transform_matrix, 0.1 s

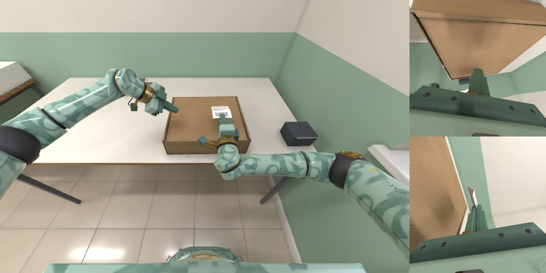R 567 -70 209, 100 2 1, -1 2 100, 0. L 625 127 201, 29 -61 -74, 94 2 35, 0. Base. Head 0 49. Camera 154 0 566, 66 0 -75, 0 -100 0
right matrix: -0.021 -0.008 1.000 0.567 1.000 0.018 0.021 -0.070 -0.018 1.000 0.008 0.209; gripper: 0.000
left matrix: 0.194 0.937 0.289 0.625 0.792 0.024 -0.610 0.127 -0.579 0.347 -0.738 0.201; gripper: 0.000
base: 0.000 0.000 0.000
head: -0.001 0.851

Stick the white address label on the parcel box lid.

right matrix: -0.024 -0.007 1.000 0.571 1.000 0.017 0.024 -0.028 -0.017 1.000 0.007 0.209
left matrix: 0.194 0.928 0.319 0.649 0.820 0.025 -0.572 0.105 -0.538 0.372 -0.756 0.201
